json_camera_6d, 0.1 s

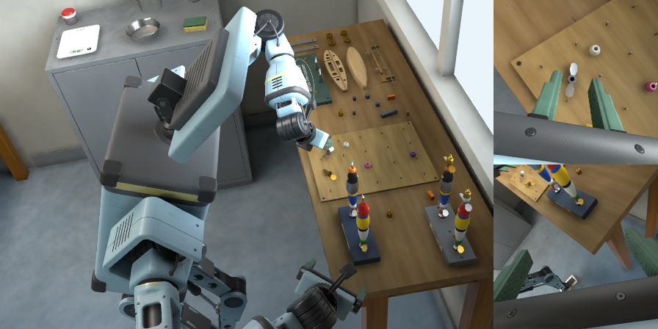R 195 247 1224, 37 -13 92, 85 45 -27, 110. L 234 -71 1723, 52 16 84, 75 39 -54, 32. Base. Camera 2126, -15 -70 -70
{"right": {"position": [0.195, 0.247, 1.224], "rotation": [0.382, -0.881, -0.279, 0.849, 0.454, -0.272], "gripper": 0.110}, "left": {"position": [0.234, -0.071, 1.723], "rotation": [0.411, -0.907, -0.087, 0.747, 0.390, -0.538], "gripper": 0.032}, "base": [0.000, 0.000, 0.000]}

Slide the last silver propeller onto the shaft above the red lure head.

{"right": {"position": [0.195, 0.247, 1.224], "rotation": [0.382, -0.881, -0.279, 0.849, 0.454, -0.272], "gripper": 0.110}, "left": {"position": [0.245, -0.063, 1.744], "rotation": [0.411, -0.907, -0.087, 0.748, 0.390, -0.537], "gripper": 0.027}, "base": [0.000, 0.000, 0.000]}
